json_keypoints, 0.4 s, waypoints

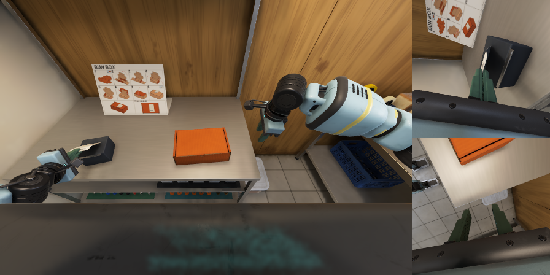R 461 -213 1024, 18 1 -98, 98 -8 18, 40. L 420 527 961, 88 22 -42, -41 -9 -91, 0. Base. Head 0 50. Camera 104 0 1428, 64 0 -77, 0 -100 0
{"right": {"points": [439.1, -214.8, 1142.0, 431.0, -210.6, 1018.6, 490.3, -215.6, 1029.4]}, "left": {"points": [314.2, 500.5, 1011.2, 415.7, 526.4, 951.8, 423.9, 528.2, 970.0]}, "base": [0.0, 0.0, 0.000], "head": [-0.001, 0.874]}

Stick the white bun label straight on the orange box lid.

{"right": {"points": [438.9, -215.1, 1141.8, 430.8, -210.8, 1018.4, 490.1, -215.8, 1029.1]}, "left": {"points": [272.5, 489.7, 1056.3, 374.0, 515.6, 997.0, 382.2, 517.4, 1015.2]}, "base": [0.1, 0.0, 0.000], "head": [0.002, 0.873]}
